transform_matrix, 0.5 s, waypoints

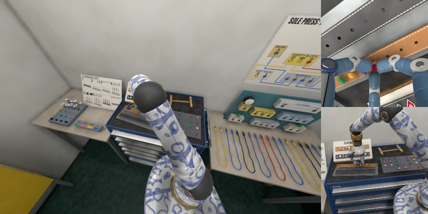R 534 182 994, 0 0 -100, 100 -1 0, 10, tips 0 -13 133, 11 6 133, -12 7 133. Base. Camera 18 138 1605, 66 -11 -74, -17 -99 0
matrix: 0.006 1.000 0.002 0.534 1.000 -0.006 -0.001 0.182 -0.001 0.002 -1.000 0.994; gripper: 0.010; thumb: 0.000 -0.013 0.133; index: 0.011 0.006 0.133; middle: -0.012 0.007 0.133
base: 0.000 0.000 0.000

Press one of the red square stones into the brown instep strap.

matrix: 0.005 1.000 0.002 0.534 1.000 -0.005 -0.001 0.182 -0.001 0.002 -1.000 0.987; gripper: 0.000; thumb: 0.000 -0.009 0.130; index: 0.008 0.005 0.131; middle: -0.007 0.003 0.129
